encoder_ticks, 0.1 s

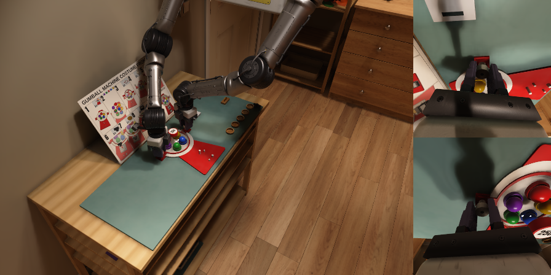R joints 31 13 -57 55 36 -68 109, 494 -133 49, 0 0 -100, -96 -29 0, 25. L joints 37 -8 -104 59 43 -65 -108, 300 -132 48, 0 0 -100, 24 97 0, 24. Torso joints 698. Base. Camera 1185 494 999, -62 -37 -69, -51 86 0
2406,2192,1395,2672,2457,1278,3291,25,2473,1952,870,2722,2539,1309,815,24,698,0,0,2048

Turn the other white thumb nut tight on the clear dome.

2373,2168,1484,2672,2390,1255,3593,17,2510,1946,800,2728,2589,1345,513,18,698,0,0,2048
